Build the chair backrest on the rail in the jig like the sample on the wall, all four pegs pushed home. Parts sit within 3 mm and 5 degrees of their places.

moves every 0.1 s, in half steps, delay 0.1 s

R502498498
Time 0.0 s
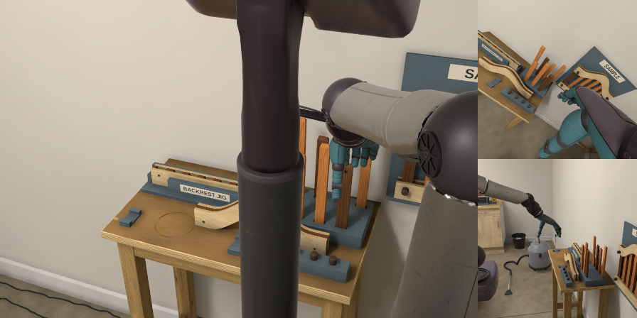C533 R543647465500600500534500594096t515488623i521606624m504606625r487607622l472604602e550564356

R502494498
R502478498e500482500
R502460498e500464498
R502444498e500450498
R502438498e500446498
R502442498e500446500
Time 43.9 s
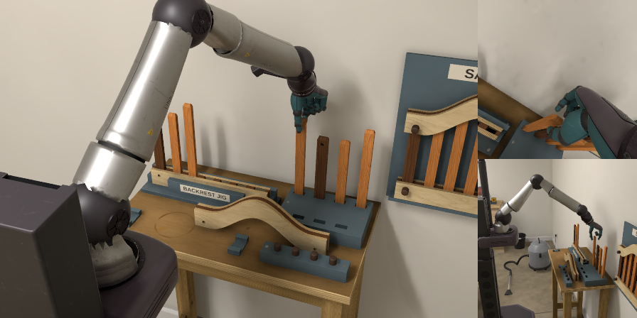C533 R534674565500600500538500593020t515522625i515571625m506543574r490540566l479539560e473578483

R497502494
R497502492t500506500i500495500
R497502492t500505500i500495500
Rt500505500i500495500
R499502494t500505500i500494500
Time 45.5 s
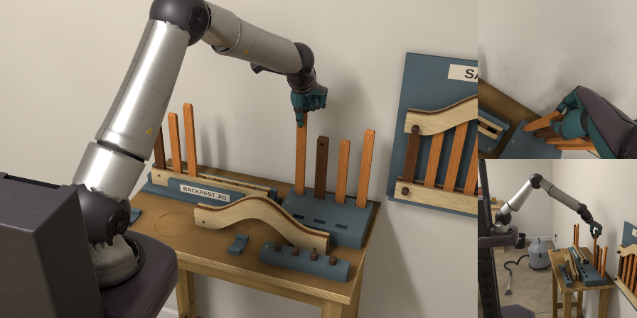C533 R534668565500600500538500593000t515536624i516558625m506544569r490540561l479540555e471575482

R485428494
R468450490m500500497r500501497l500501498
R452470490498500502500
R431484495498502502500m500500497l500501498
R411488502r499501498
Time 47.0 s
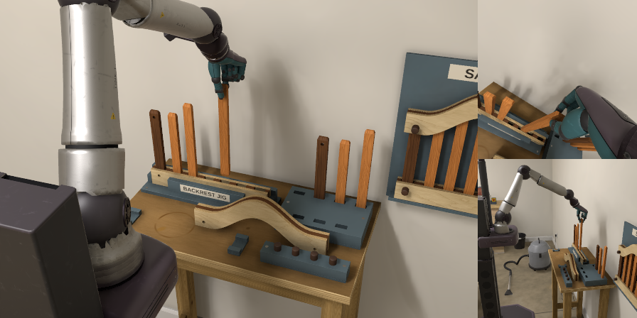C533 R481655573499600498540502592000t515536624i516558625m507545563r490543555l478542551e435564477

R452518517
R469514510
R484508504
hold
hold
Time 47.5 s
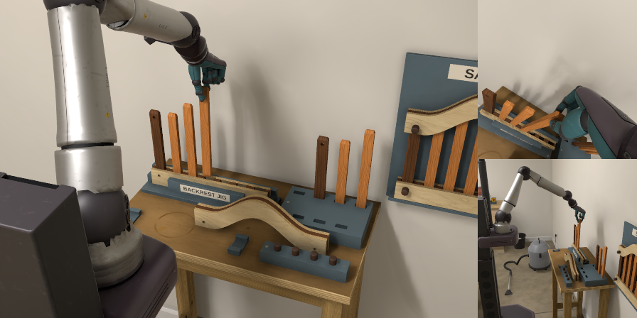C533 R473659576499600498540502592000t515536624i516558625m507545563r490543555l478542551e431566479

hold
hold
hold
R501498496
R503498496
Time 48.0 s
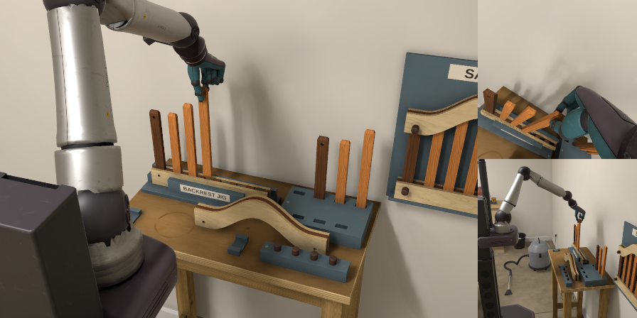C533 R472659576499600498540502592000t515536624i516558625m507545563r490543555l478542551e431566479

hold
hold
hold
hold
R503500504
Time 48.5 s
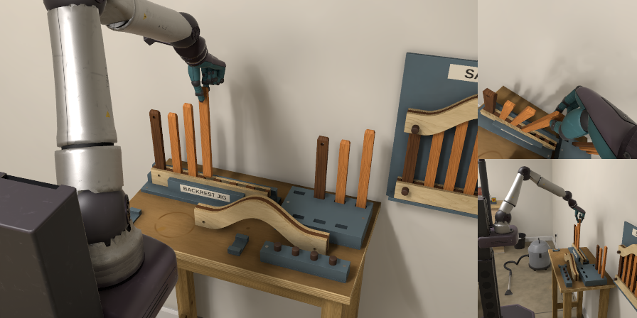C533 R473659576499600498540502592000t515536624i516558625m507545563r490543555l478542551e432566479

R503502508
R503506508
R503510504
R502514500
R502518498
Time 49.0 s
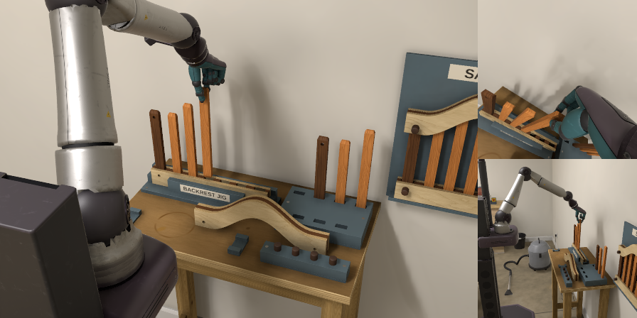C533 R473660578499600498540502592000t515536624i516558625m507545563r490543555l478542551e432567481

R499516496
hold
hold
hold
hold
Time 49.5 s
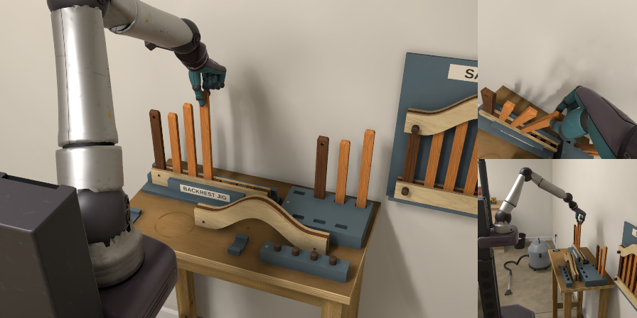C533 R473663578499600498540502592000t515536624i516558625m507545563r490543555l478542551e432567482

R501512494502498500500
R501524492
R501538492504500499500
R501540494
R499530496
hold
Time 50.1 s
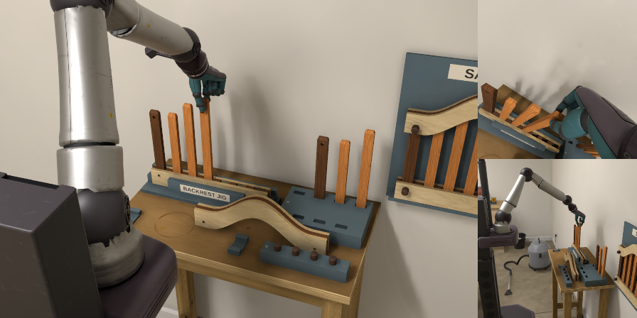C533 R473668577500600500539501592000t515536624i516558625m507545563r490543555l478542551e433568483

R501504496
hold
hold
hold
R502496498t501508498i501492498
R502492498t500499500i500499500
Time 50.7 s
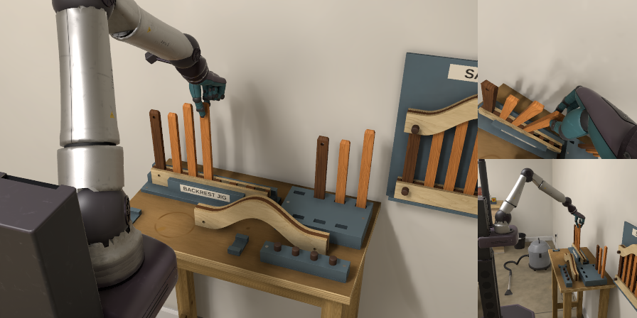C533 R473670577500600500539500592001t515536624i516558625m507545563r490543555l478542551e434569484

R502478498t500498500i500502500
R504462497t500496500i499504500
R521442491t500490500i499511500m500500502r500499502l500499501
R547430486t500489500i499512500m500498506r500496503l501497503
R585446474i500508500m500499504r500499505l500499504e541486478
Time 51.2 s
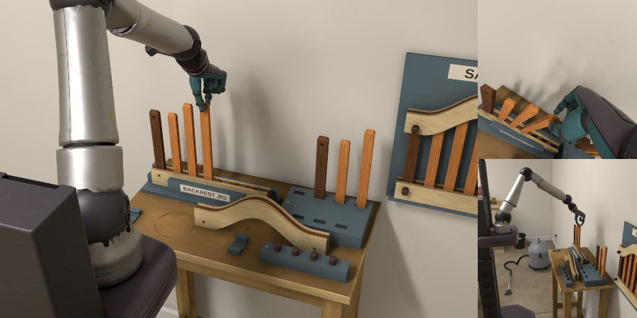C533 R475662576500600500539500592015t515526625i515568626m507545565r490542557l478541552e434566480

R617470466m500499507r500499504l500499503e563494488
R638492461500498500500t500499500r500500507l501499506e580502495
R646500460m499500506r500499505
R648504458m499500502r500500504
R648504458m500500502
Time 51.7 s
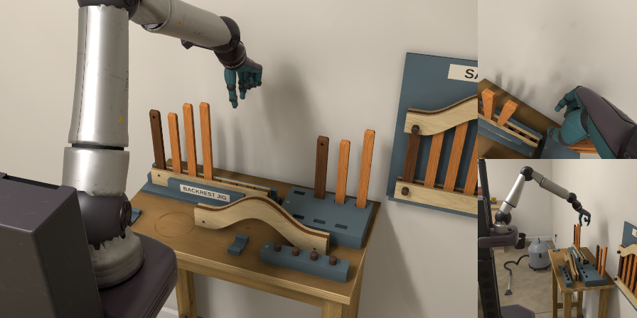C533 R501659570500600500539500592020t515522624i515571626m506543573r490540565l479539559e449566478

R647504456m500500501r500500501
R648504458
R648504458
R648504458
R648504458
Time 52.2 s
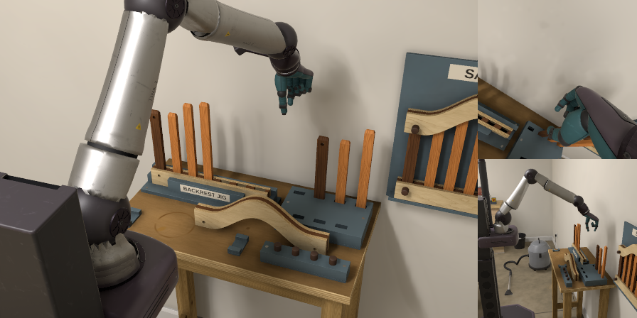C533 R534660561500600500538501592020t515522624i515571626m506543574r490540566l479539559e467571478

R646504458502498500500
R646504458e589556502
R646506458
R644510459
R632520462
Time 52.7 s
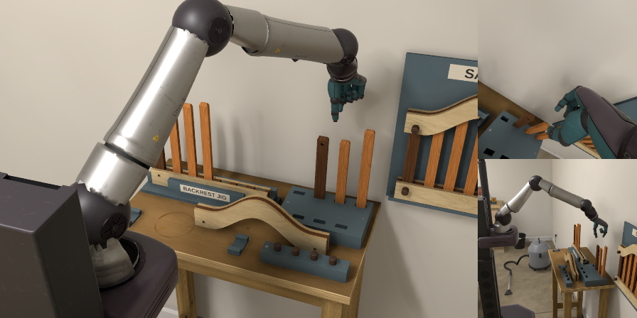C533 R563662553500600500538500593020t515522624i515571626m506543574r490540566l479539559e485582478

R599544471
R560566482
R527576490
R507568495
R500546498
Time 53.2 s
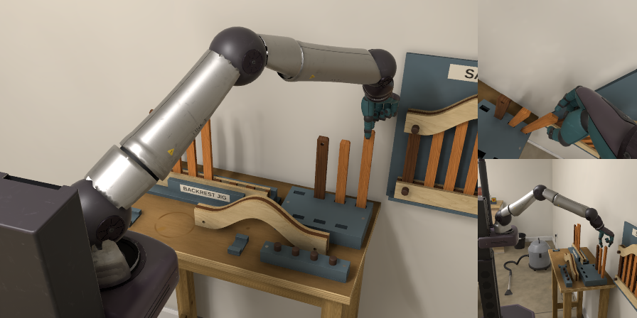C533 R574673550500600500538500593020t515522624i515571626m506543574r490540566l479539559e496594478

R498524498
hold
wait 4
R496498499
R494496499
hold
